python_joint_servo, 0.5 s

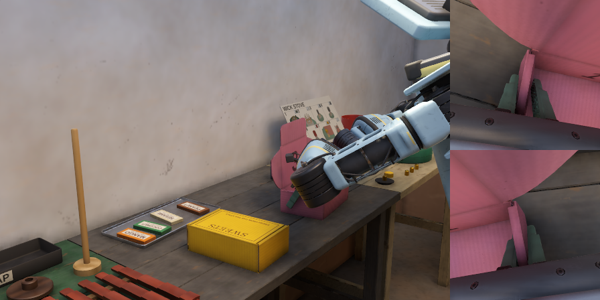R joints 84 36 -90 103 36 -70 74, 536 -145 22, 49 2 -87, 5 -100 0, 9. L joints 74 23 -79 102 28 -84 78, 521 69 36, 51 1 -86, 5 -100 2, 21. Torso joints 459. Base. Camera -174 1370 572, 58 -78 -24, -81 -59 -2
right.servo_j([1.458, 0.622, -1.573, 1.795, 0.637, -1.218, 1.296])
right.gripper.move(0.009)
left.servo_j([1.298, 0.407, -1.372, 1.772, 0.484, -1.473, 1.368])
left.gripper.move(0.021)
torso.move(0.459)
base.move(0.000, 0.000, 0.000)

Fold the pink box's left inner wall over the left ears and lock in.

right.servo_j([1.449, 0.623, -1.580, 1.792, 0.615, -1.198, 1.299])
right.gripper.move(0.006)
left.servo_j([1.305, 0.412, -1.372, 1.773, 0.500, -1.499, 1.353])
left.gripper.move(0.007)
